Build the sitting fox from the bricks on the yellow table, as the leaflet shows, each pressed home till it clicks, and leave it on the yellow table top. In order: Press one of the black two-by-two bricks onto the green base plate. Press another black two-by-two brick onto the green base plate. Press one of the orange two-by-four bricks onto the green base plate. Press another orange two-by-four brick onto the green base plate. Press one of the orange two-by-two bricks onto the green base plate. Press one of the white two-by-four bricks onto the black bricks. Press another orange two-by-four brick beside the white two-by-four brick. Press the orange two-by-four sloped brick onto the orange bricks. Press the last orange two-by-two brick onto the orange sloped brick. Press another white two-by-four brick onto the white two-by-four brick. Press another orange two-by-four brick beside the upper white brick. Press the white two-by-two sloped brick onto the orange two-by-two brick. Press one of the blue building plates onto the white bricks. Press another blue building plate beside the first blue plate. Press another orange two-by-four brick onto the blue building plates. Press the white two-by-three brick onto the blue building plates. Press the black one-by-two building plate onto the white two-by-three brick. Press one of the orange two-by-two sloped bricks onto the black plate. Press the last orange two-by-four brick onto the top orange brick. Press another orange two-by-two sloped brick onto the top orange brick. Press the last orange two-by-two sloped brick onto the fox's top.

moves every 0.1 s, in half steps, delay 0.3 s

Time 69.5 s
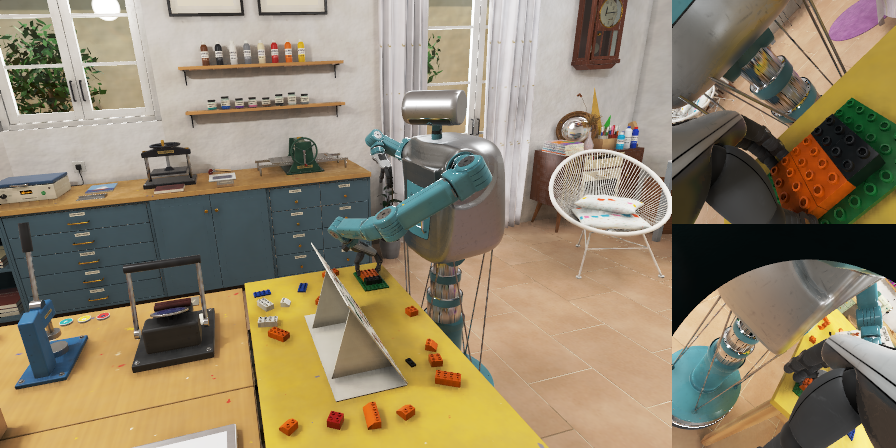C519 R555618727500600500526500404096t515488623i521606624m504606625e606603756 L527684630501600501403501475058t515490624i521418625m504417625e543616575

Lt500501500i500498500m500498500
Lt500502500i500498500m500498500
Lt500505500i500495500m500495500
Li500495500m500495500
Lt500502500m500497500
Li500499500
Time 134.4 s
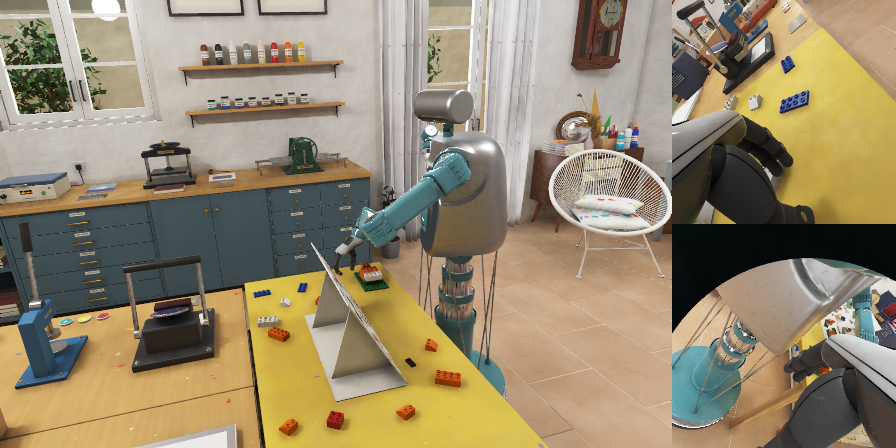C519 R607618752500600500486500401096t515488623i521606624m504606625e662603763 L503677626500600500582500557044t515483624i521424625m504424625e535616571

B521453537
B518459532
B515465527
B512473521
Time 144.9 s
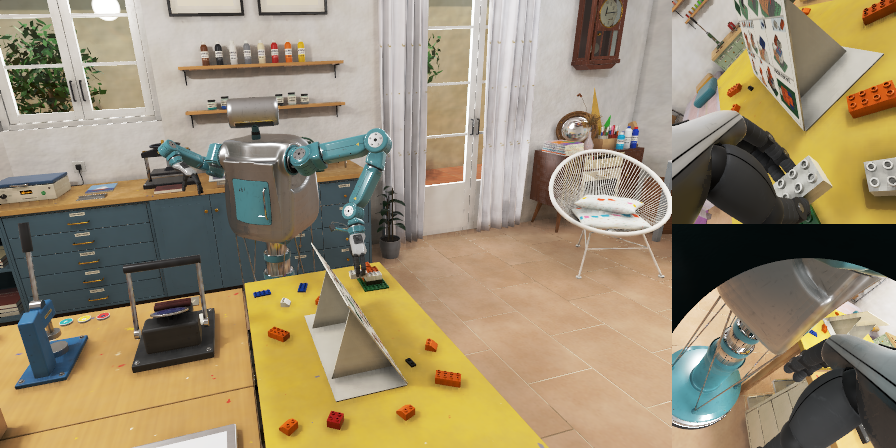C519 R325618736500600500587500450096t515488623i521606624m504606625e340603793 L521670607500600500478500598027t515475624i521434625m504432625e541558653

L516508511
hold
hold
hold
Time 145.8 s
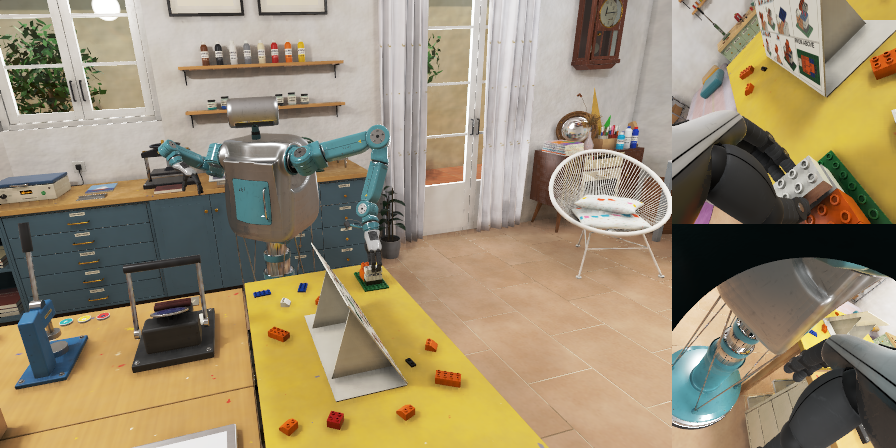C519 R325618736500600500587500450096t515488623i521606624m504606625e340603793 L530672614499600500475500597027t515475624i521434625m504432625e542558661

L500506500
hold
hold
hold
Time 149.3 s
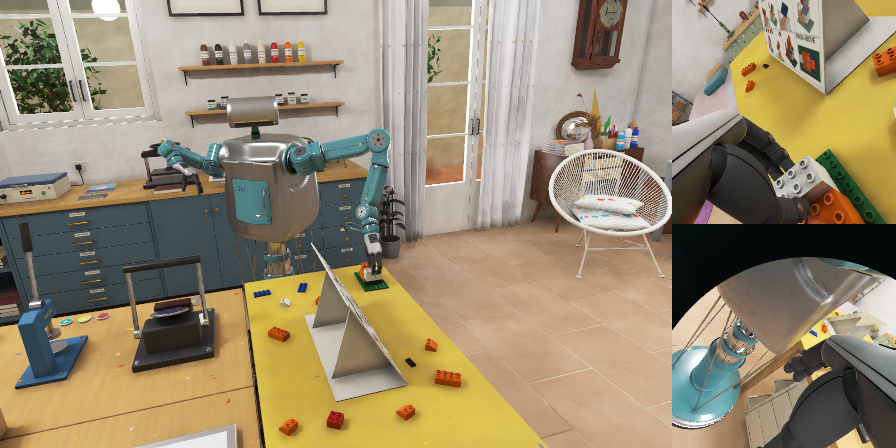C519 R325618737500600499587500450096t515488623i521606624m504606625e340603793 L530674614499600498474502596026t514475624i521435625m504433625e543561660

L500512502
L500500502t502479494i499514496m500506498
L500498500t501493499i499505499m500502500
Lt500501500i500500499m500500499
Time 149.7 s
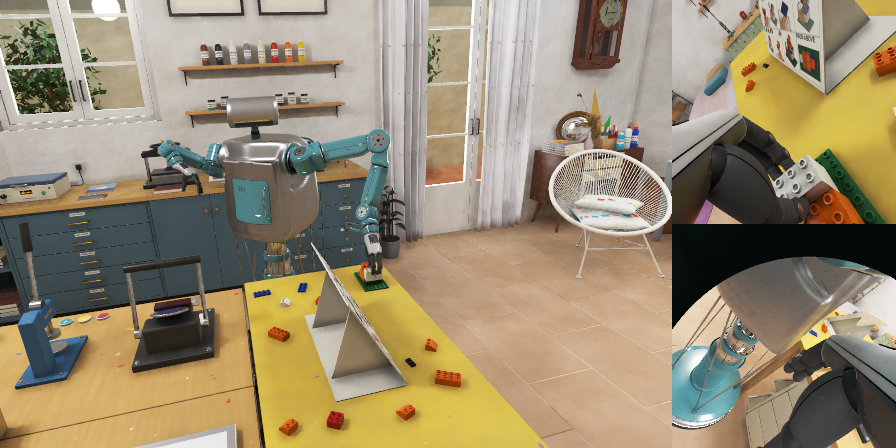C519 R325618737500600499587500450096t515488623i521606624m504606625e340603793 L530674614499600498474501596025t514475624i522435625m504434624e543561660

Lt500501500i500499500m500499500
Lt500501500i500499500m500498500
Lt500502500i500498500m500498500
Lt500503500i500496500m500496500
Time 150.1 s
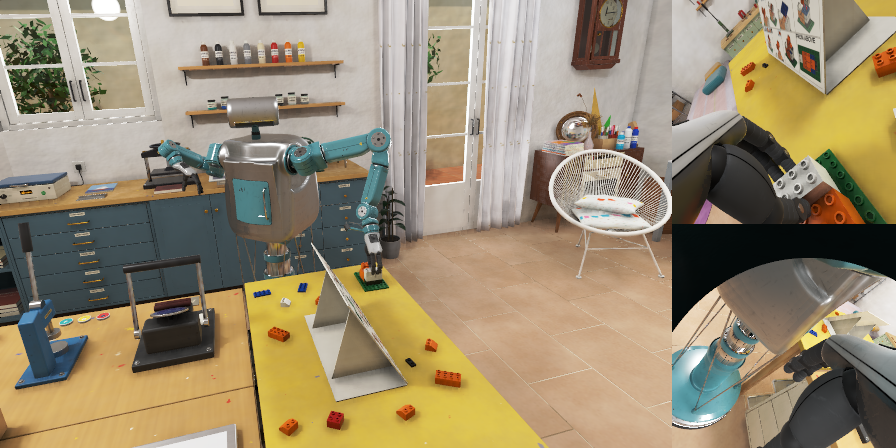C519 R325618736500600500587500450096t515488623i521606624m504606625e340603793 L530674614498600499474501597029t514477624i522434625m504432625e542560661

Lt500503500i500497500m500497500
Lt500501500i500497500
Li500498500m500499500
L498496500t501501500i500496500m500497500
L489476496500502500500t501507500i500491500m500491500
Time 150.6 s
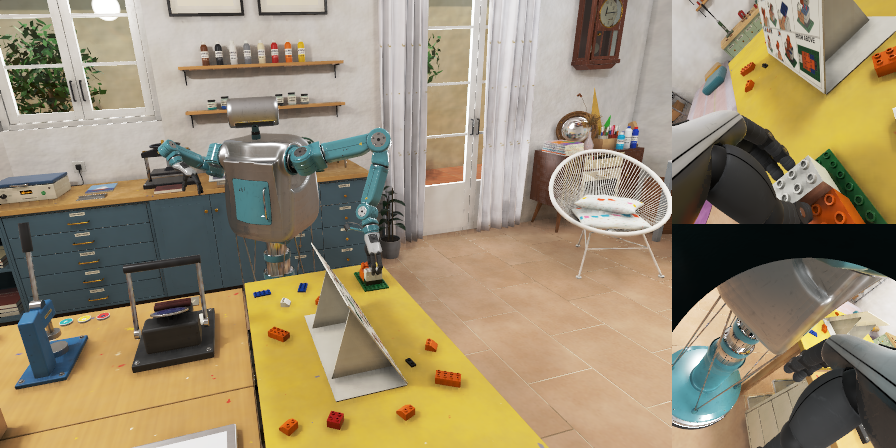C519 R325618736500600500587500450096t515488623i521606624m504606625e340603793 L530674614499600499474501597036t514480624i522429625m504428625e542560661

L474458487500506500500t501513500i500486500m500486500
L439468467500514500500t500516500i499483500m500483500
L406490447500518500500t500513500
L392506434500516500500
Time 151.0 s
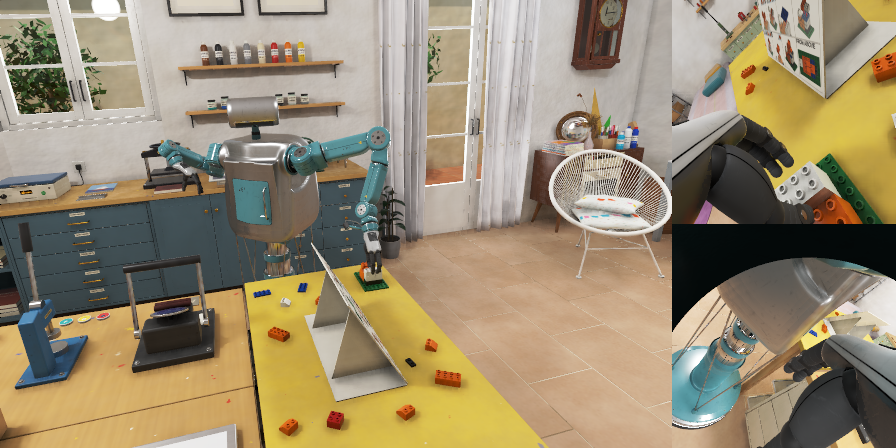C519 R325618736500600500587500450096t515488623i521606624m504606625e340603793 L528669613499600499476501597051t515486624i522420625m504420625e542557661

L392512431500512500500i500498500
L393512427
L396512423500500498500
L401512418500494498500
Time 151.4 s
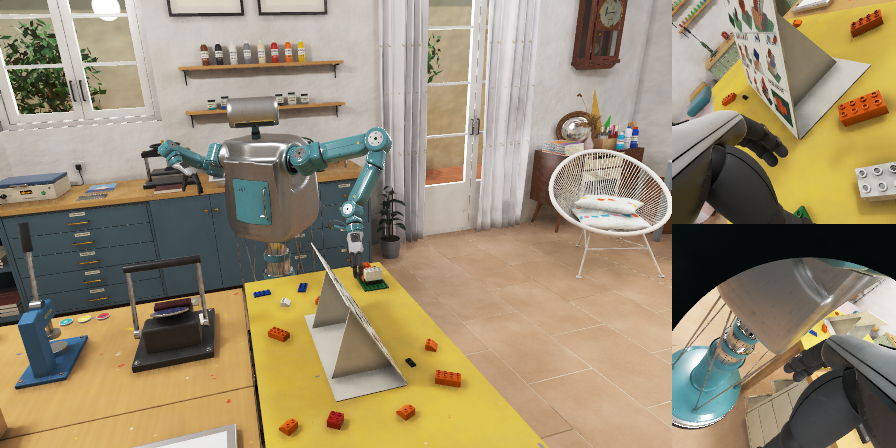C519 R325618736500600500587500450096t515488623i521606624m504606625e340603793 L507669600499600499487501599076t515499624i521408625m504408625e540562646

L405512415500486500500
L408510411500480500500
L411510407500474500500
L413512404500466500500
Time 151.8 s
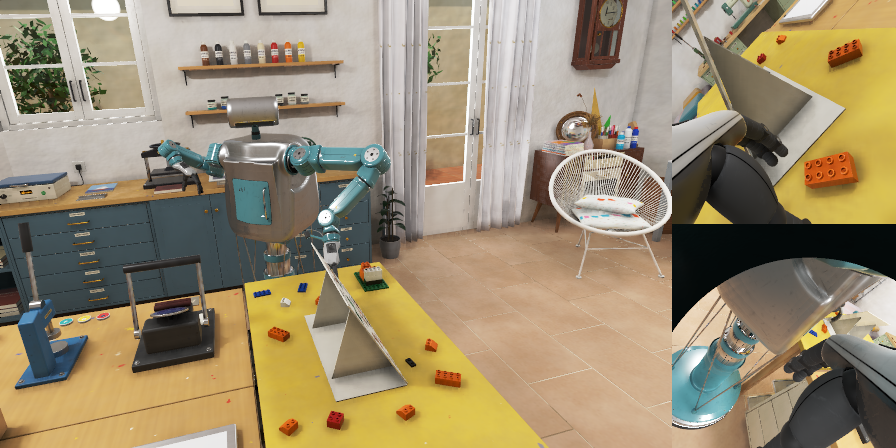C519 R325618736500600500587500450096t515488623i521606624m504606625e340603793 L486672583499600500483500598076t515499624i521408625m504408625e535577628

L418512400500460500500
L424512398498454498500
L429510394498450498500
L435510397498446500500e371544439
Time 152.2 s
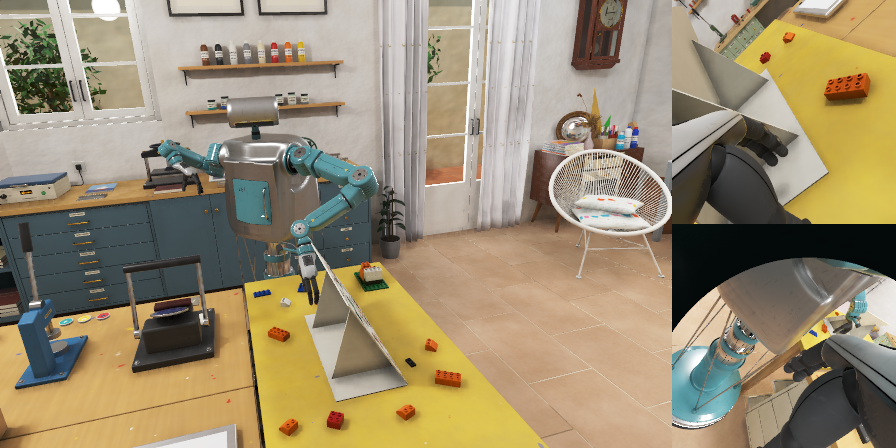C519 R325618736500600500587500450096t515488623i521606624m504606625e340603793 L468674563499600500460499592076t515499624i521408625m504408625e519593611

L440510400498444500500
L452508415498450500500
L467506435498460500500
L484502461498476498500
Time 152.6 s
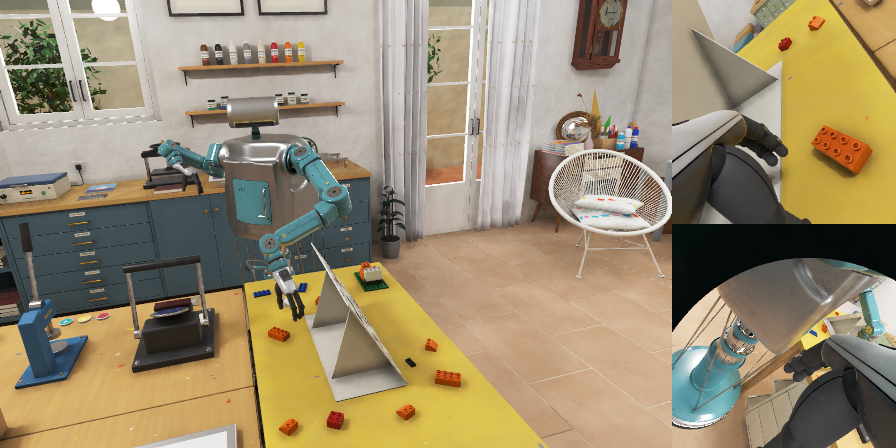C519 R325618736500600500587500450096t515488623i521606624m504606625e340603793 L454677541500600501428499570076t515499624i521408625m504408625e492603599

L497502483496490497500
L503500494
L502500498498500500500
hold
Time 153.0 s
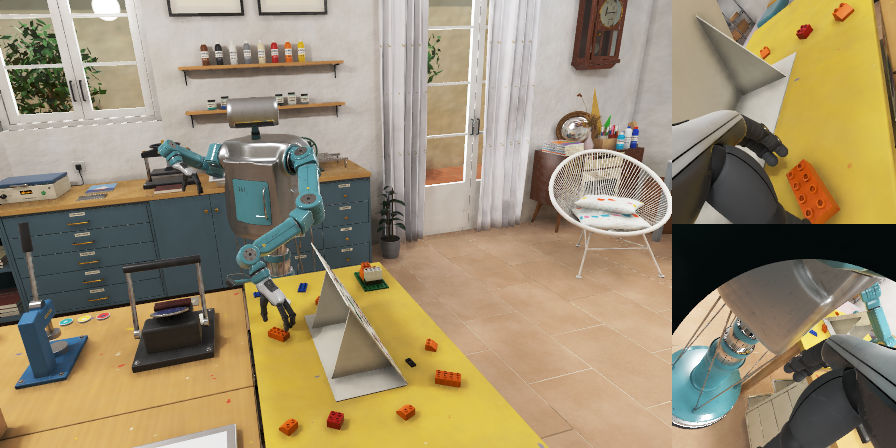C519 R325618736500600500587500450096t515488623i521606624m504606625e340603793 L449677532500600501416500554076t515499624i521408625m504408625e476606596

hold
L504516499
L507532497
L504538499
L500532498t500497500i500504500m501503500
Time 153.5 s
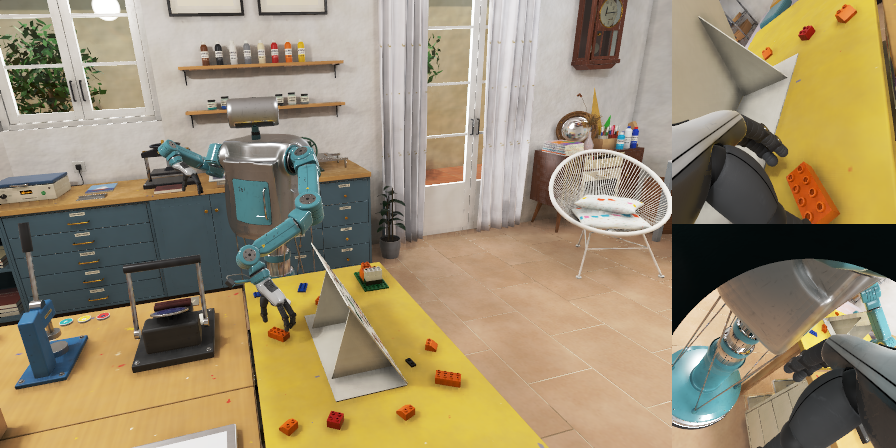C519 R325618736500600500587500450096t515488623i521606624m504606625e340603793 L449677532500600500416500554076t515499624i521408625m504408625e476606596

L500518500t500495500i500506500m501505500
Li500506500m500505500
Lt500495500i500506500m500505500
Lt500495500i500506500m500505500
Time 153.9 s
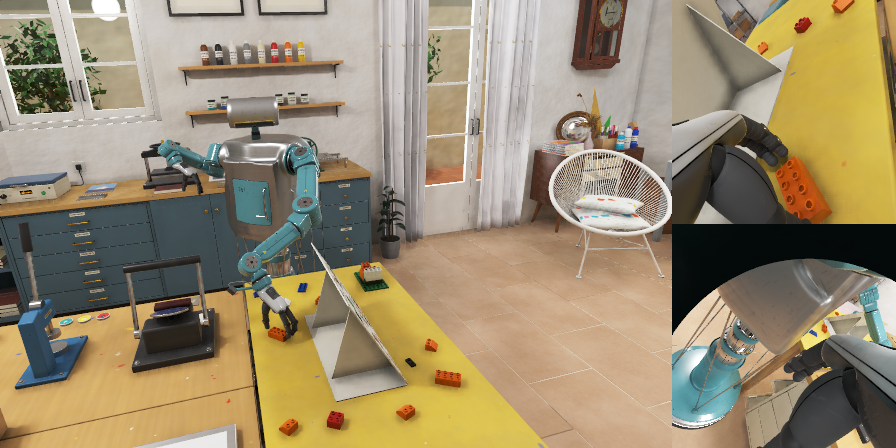C519 R325618736500600500587500450096t515488623i521606624m504606625e340603793 L450685532500600500416500554073t515498624i521410625m504409625e472609597

Li500506500m500505500
Lt500501500i500501500m500505500
Lt500499500m500500501
Lt500493500i500504500m500501500
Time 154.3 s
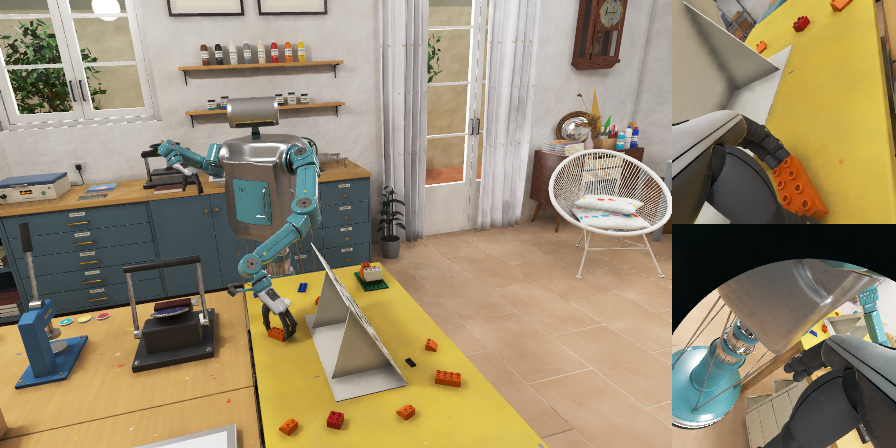C519 R325618736500600500587500450096t515488623i521606624m504606625e340603793 L450685532500600500416500554061t515493624i521417625m504417625e473609597

Lt500486500i500508500m500502500
L500496502t501484499i500510499m500504499
L500472510500498500500
L502444525500492500500t501485499i500511499m500505499
L504434562500478500500t501485499e554472495
L503436598500464500500m500505499e557478502
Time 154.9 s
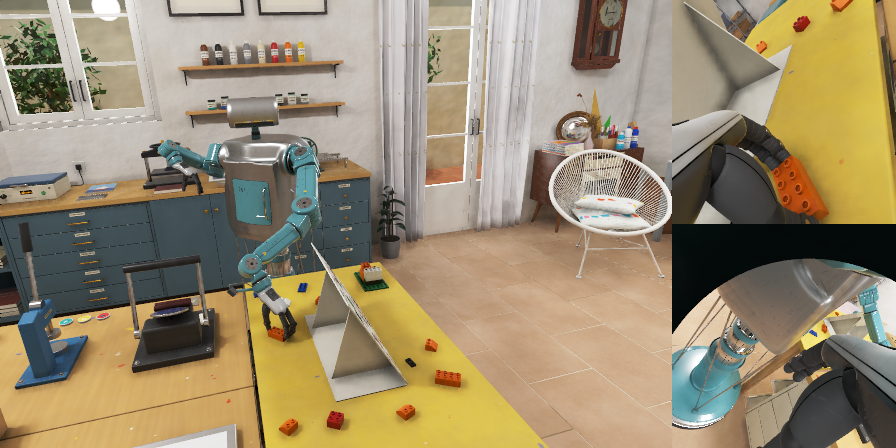C519 R325618736500600500587500450096t515488623i521606624m504606625e340603793 L450684532500600500416500554059t515491625i521418625m504417625e475608597

L504440618500458500500e552488507
L503446620502458500500e541496509
L503464598502466498500e525500506
L502484569504476499500e512496502
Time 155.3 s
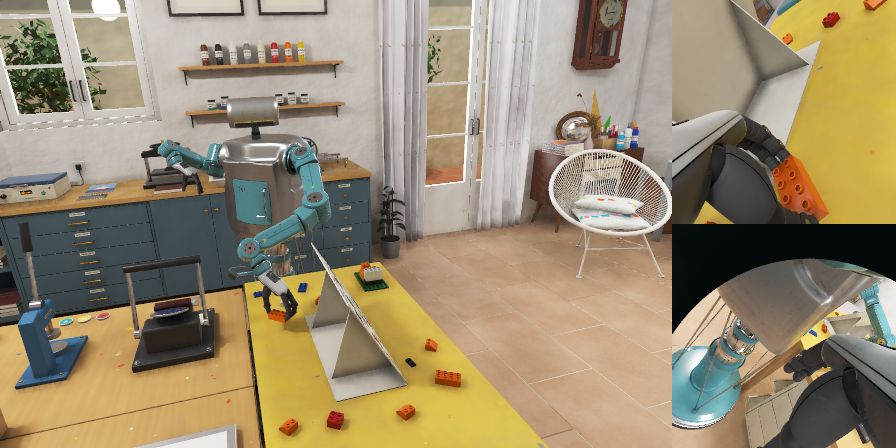C519 R325618736500600500587500450096t515488623i521606624m504606625e340603793 L451671547500600499408500538059t515491624i521418625m504417625e486604597

L500496536504486499500e504494499
L500500514
hold
hold
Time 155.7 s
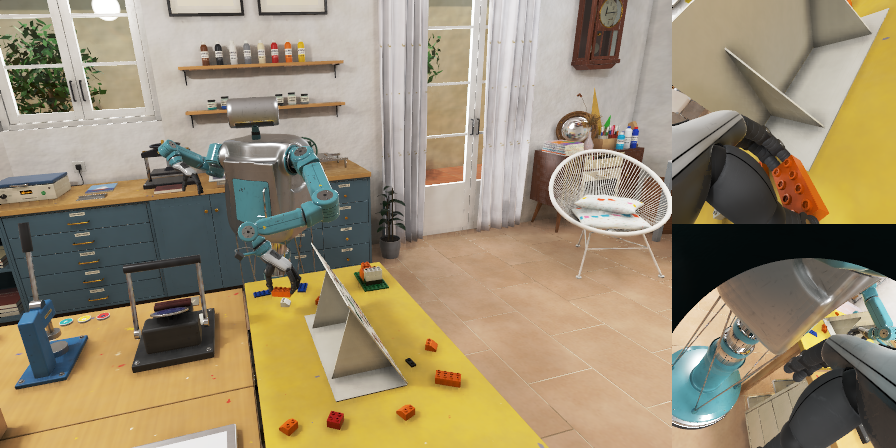C519 R325618736500600500587500450096t515488623i521606624m504606625e340603793 L451664565500600499402500518059t515491624i521418625m504417625e490603598

hold
B498500504
B493500515
B485500531
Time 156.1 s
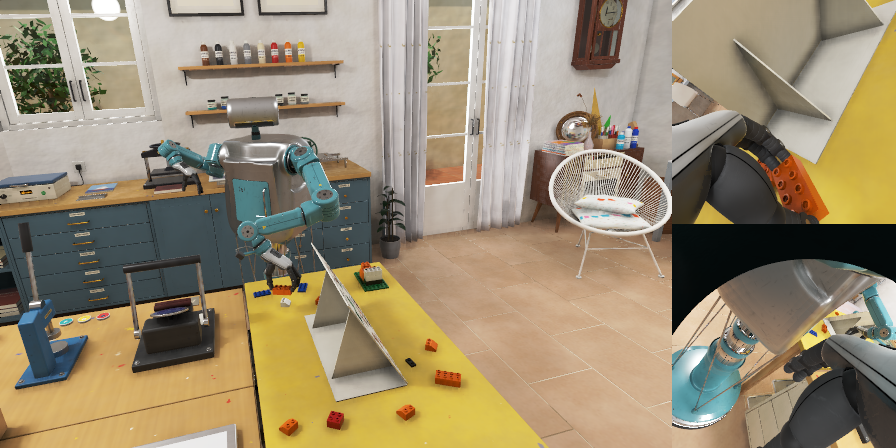C519 R325618736500600500587500450096t515488623i521606624m504606625e340603793 L451664566500600500401500516059t515491624i521418625m504417625e490603598

B478500547
B472500558
B469499565
B468499568
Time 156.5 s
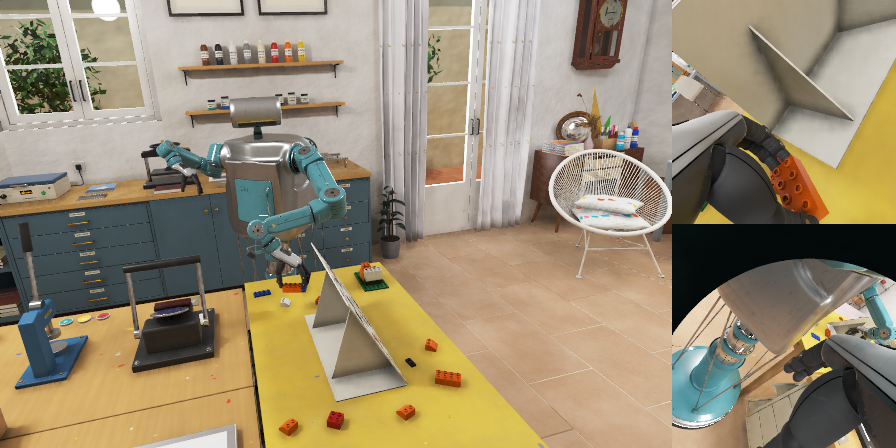C519 R326618732500600500591500458096t515488623i521606624m504606625e336603790 L466664574501600500400500508059t515491624i521418625m504417625e502603609

B470499566
B473499559
B478499549
B484500535
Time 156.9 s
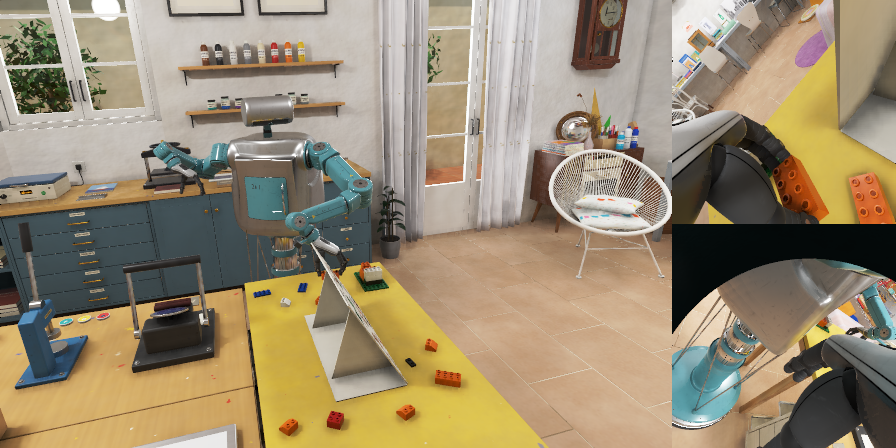C519 R329618725500600500597500477096t515488623i521606624m504606625e327603783 L499664597500600500401500488059t515491624i521418625m504417625e527603639

B491500519
hold
hold
hold
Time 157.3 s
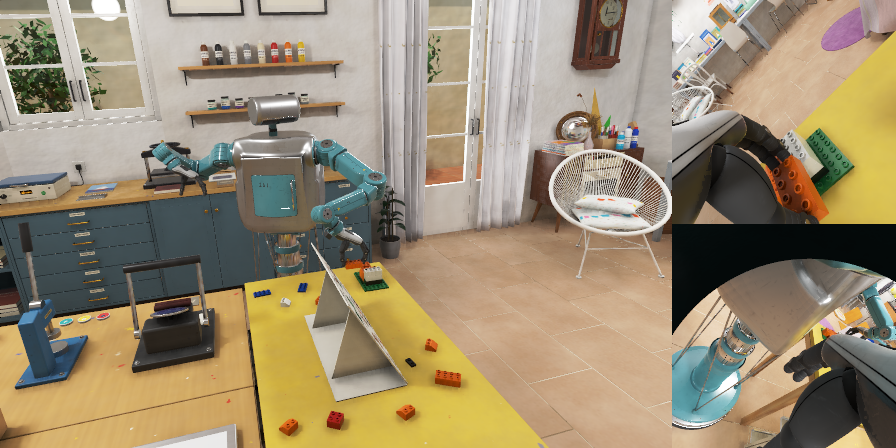C519 R331618721500600500599500488096t515488623i521606624m504606625e323603779 L514664613500600500403500477059t515491624i521418625m504417625e537603658

hold
hold
hold
hold
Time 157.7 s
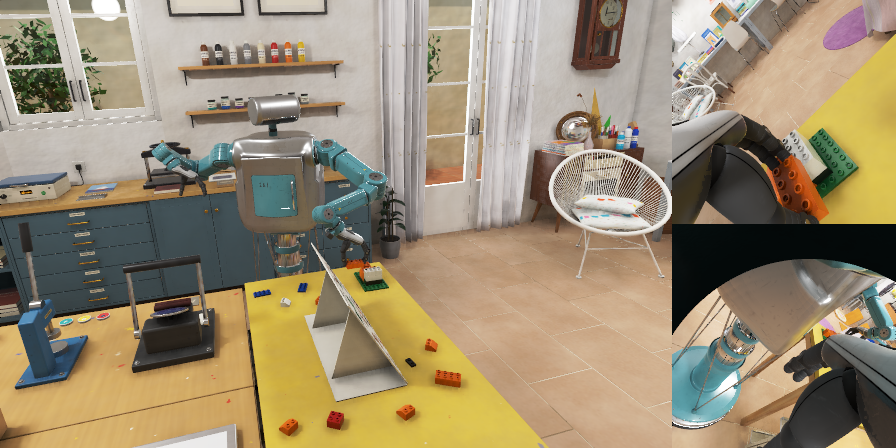C519 R331618721500600499599500488096t515488623i521606624m504606625e323603778 L514664613500600500403500477059t515491624i521418625m504417625e537603658

L535500523
L570502543
L577510547
L559516538
L532514521
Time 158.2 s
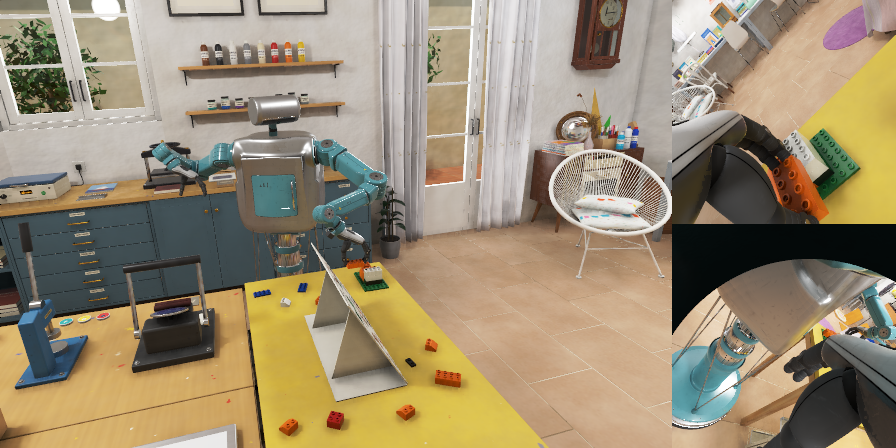C519 R331618720500600500599500488096t515488623i521606624m504606625e323603778 L518664616501600500403501477059t515491624i521418625m504417625e543602663

L512506508
hold
hold
L501504498499500502500
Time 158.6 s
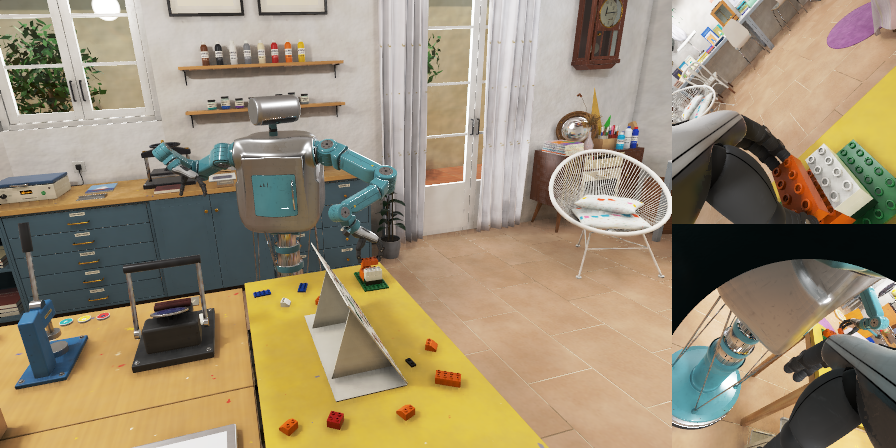C519 R331618721500600499599500488096t515488623i521606624m504606625e323603779 L529667622500600500403500477059t515491624i521418625m504417625e549600669

L502508497497500501500
L503514499
L500520500
L499520497
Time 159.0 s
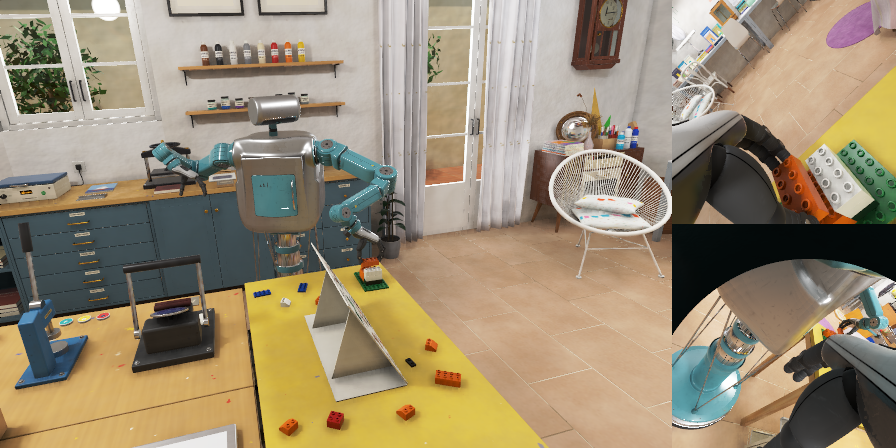C519 R331618721500600500599500488096t515488623i521606624m504606625e323603779 L529668622500600499403500477059t515491624i521418625m504417625e549600669

L499516497
L501512498
L502508501
L502506501
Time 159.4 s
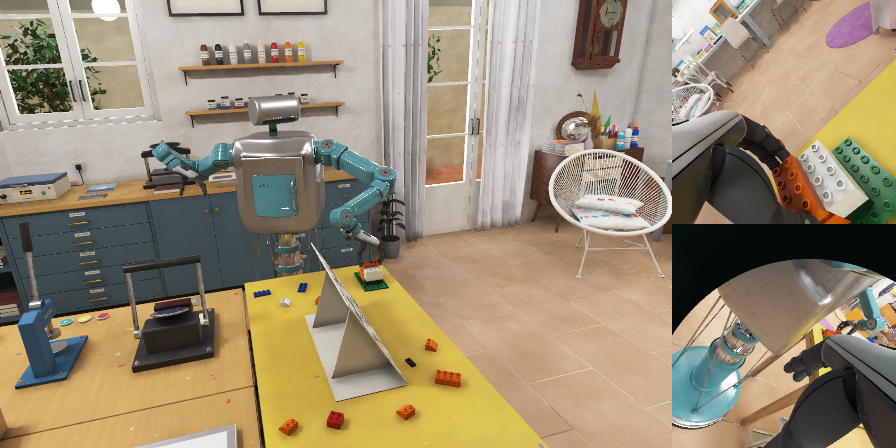C519 R331618720500600500599500488096t515488623i521606624m504606625e323603779 L529671622500600499403500477059t515491624i521418625m504417625e548602669

L500506500
L500504500
hold
hold
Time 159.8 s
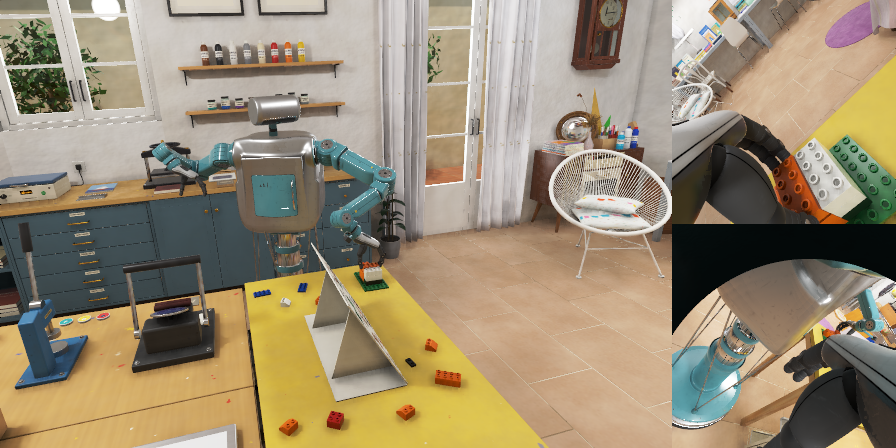C519 R331618721500600500599500488096t515488623i521606624m504606625e323603778 L529673622500600499403500477059t515491624i521418625m504417625e548602669

L500506500t503476497i499516498m500508499
L500510500t503470495i499520497m500510498
L500516500
L500522500t503469495i499521497m500511499
L499528502m501510499
L499532502t502469495i500520497m500510499
L499528502
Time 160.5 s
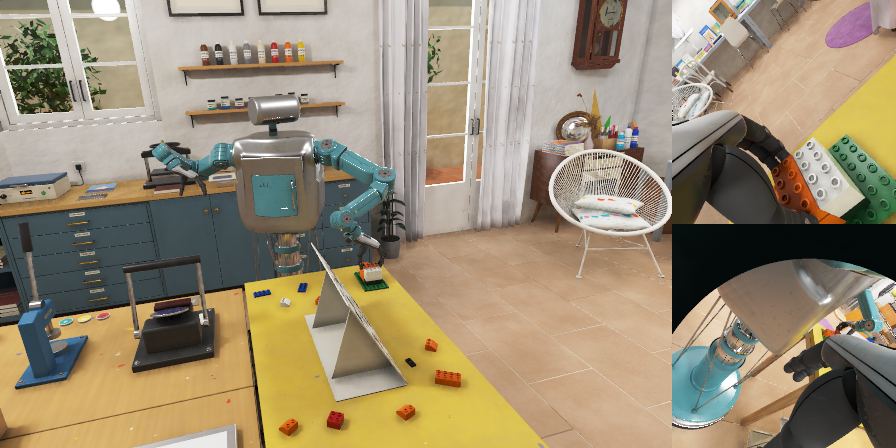C519 R331618721500600499599500488096t515488623i521606624m504606625e323603779 L529673622500600499403500476058t515491624i521419625m504418625e548603669

L499528502
hold
hold
L499512502
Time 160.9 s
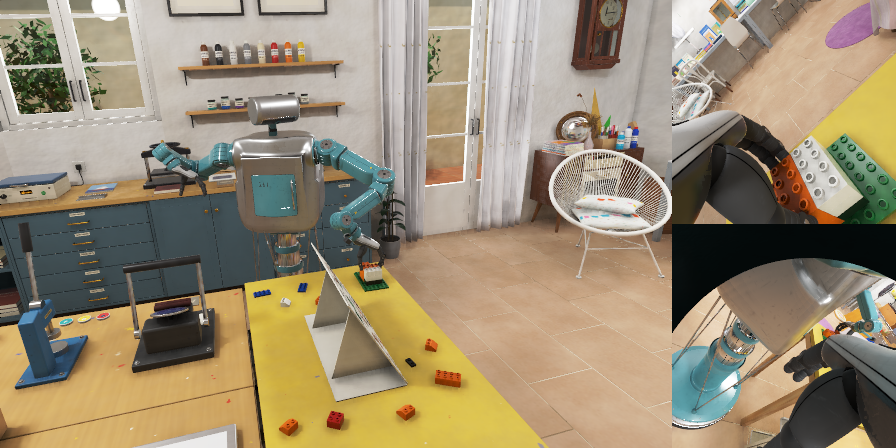C519 R331618721500600499599500488096t515488623i521606624m504606625e323603779 L529674622501600498403500476057t514491624i521419625m504418625e547603669

L499500502t502476497i500515498m500508499
L500500500t500492500i500505500m500503500
Lt499500500i500499500m500499500
Lt500501500i500499500m500499500
Lt500501500i500498500m500498500
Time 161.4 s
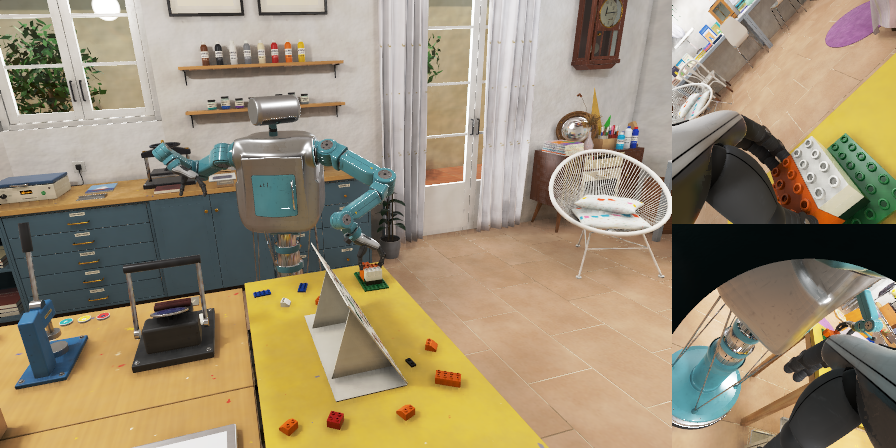C519 R331618720500600500599500488096t515488623i521606624m504606625e323603778 L529674622500600499403500476058t515491624i521418625m504418625e548603669

Lt500502500i500498500m500498500
Lt500505500i500494500m500495500
Lt500504500m500495500
Lt500501500
hold
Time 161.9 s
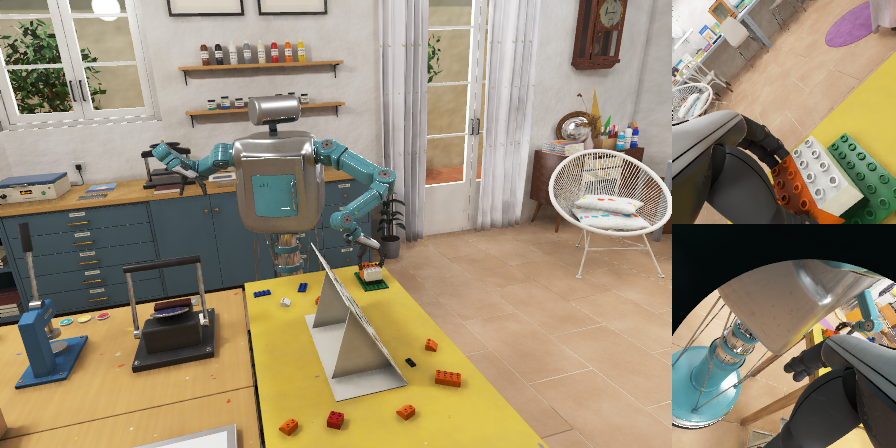C519 R331618721500600500599500488096t515488623i521606624m504606625e323603778 L529674622500600499403500477066t515495624i521414625m504414625e547603669

L498496499t500497500i500504500m500503500
L487476494500508500500t500492500i500510500m500509500e502486494
L471458486500520500500t500488500i500512500m500512500e499480487
L444466473500538500500t500494500i500501500m500502500
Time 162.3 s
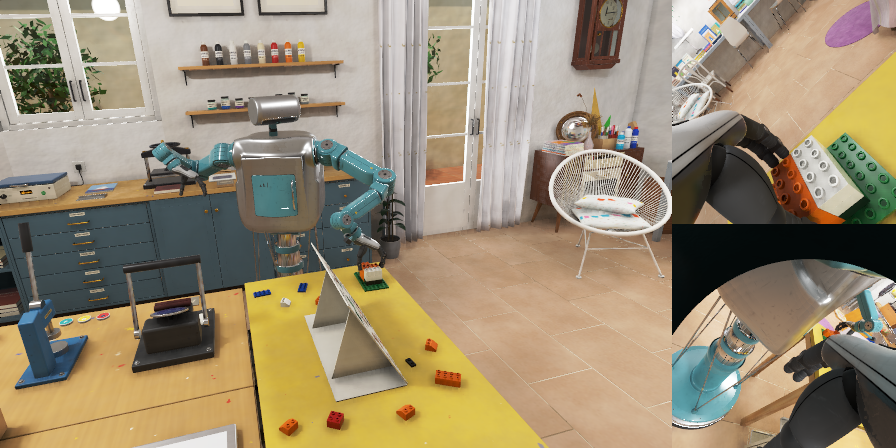C519 R331618721500600500599500488096t515488623i521606624m504606625e323603778 L529674622500600499403500477070t515496624i521411625m504411625e547603669

L418486461500554500500t501493500i500504500m500502500
L404500453500564500500t501500500m500503500
L401504450500566500500t500497500
L402510453500566500500t500492499i500505499m500503499
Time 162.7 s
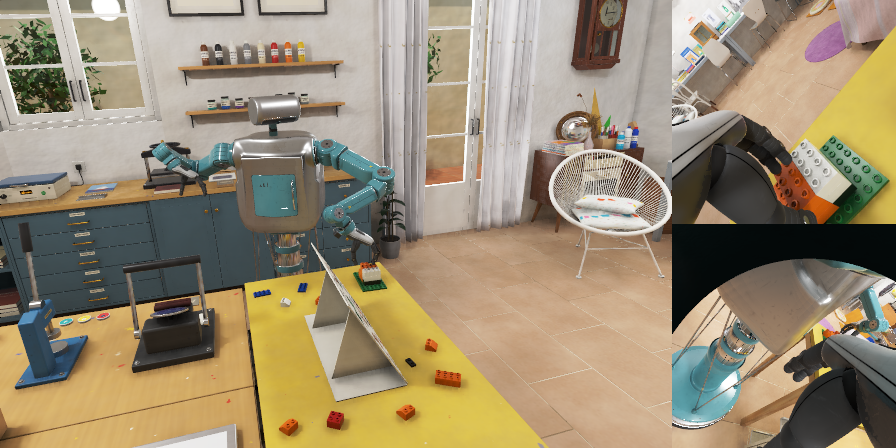C519 R331618721500600500599500488096t515488623i521606624m504606625e323603779 L518668617500600499400500502053t515487625i521419625m504419625e544602664

L400514452500566500500t501482497i500511499m500505499e455504464
L403516452500568500500t500499500i500501500m500501500
L403516452500566500500t499505501i500496501m500499501
L402516453500566500500
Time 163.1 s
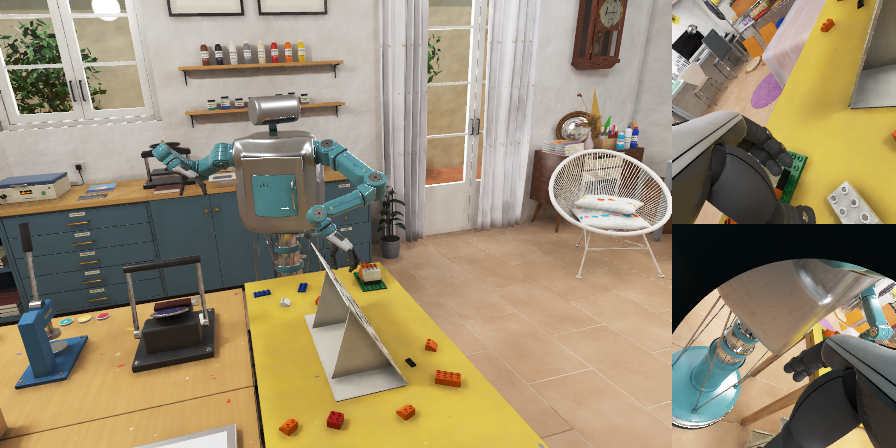C519 R331618721500600500599500488096t515488623i521606624m504606625e323603779 L497670606500600500412500548037t516478624i521427625m504424625e535604656

L403516452499566502500
L403516452499566502500e457498475
L403516452499566502500t500501500e454496475
L401516450499566502500e450496477
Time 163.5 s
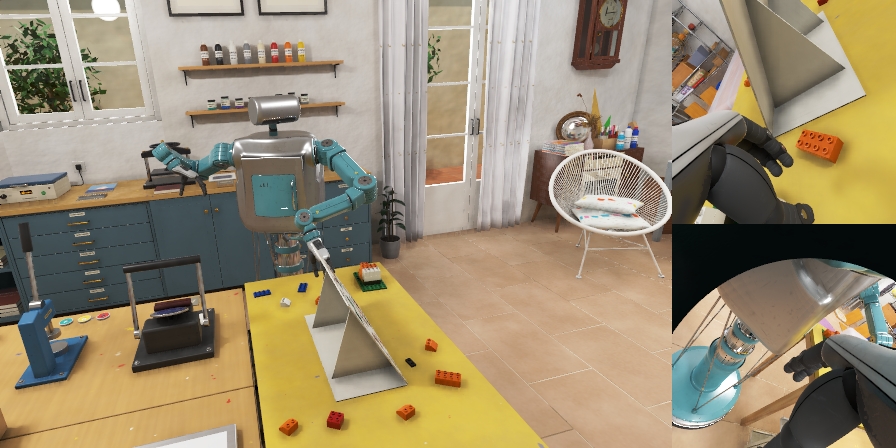C519 R331618721500600500599500488096t515488623i521606624m504606625e323603779 L477673596501600500445500584043t515482625i521424626m504423626e525605650

L406516454501564503500
L421512461501554503500
L441510469499540502500
L468506484499522502500
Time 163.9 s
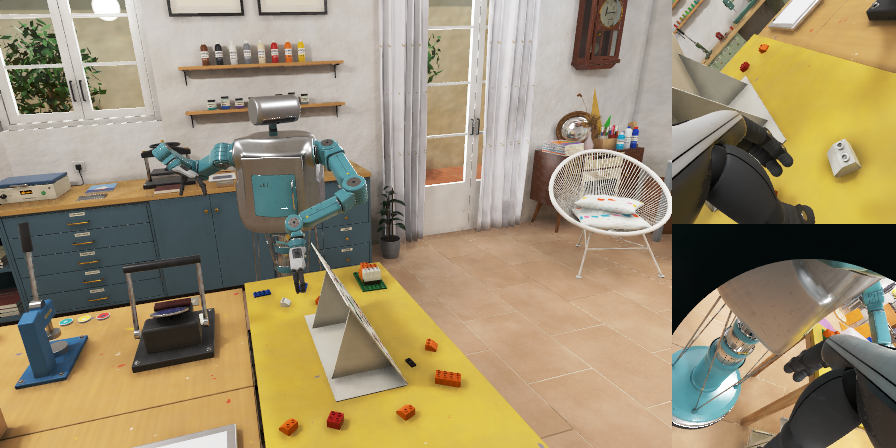C519 R331618721500600500599500488096t515488623i521606624m504606625e323603779 L456676586501600500490500599044t515483625i521424626m504423626e514604645

hold
hold
hold
hold
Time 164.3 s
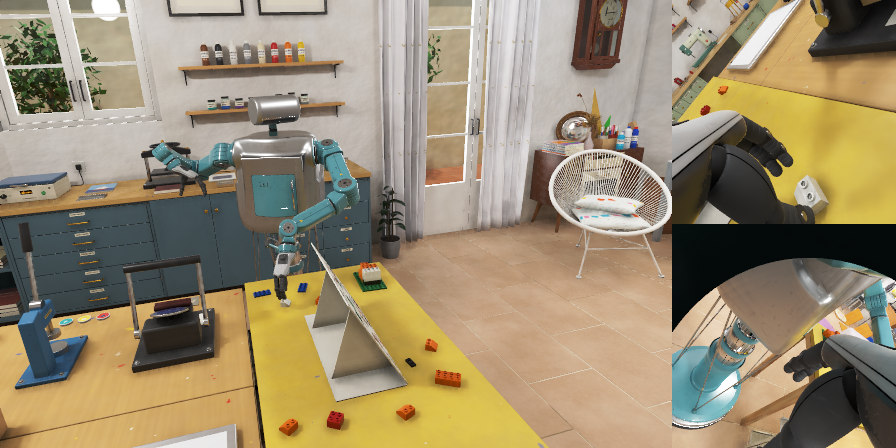C519 R331618720500600500599500488096t515488623i521606624m504606625e323603779 L448677582500600500509500600044t515483625i521424626m504423626e509605644

L503518499
L506536499
L504544498
L501538498t500497500i500503500m500503500
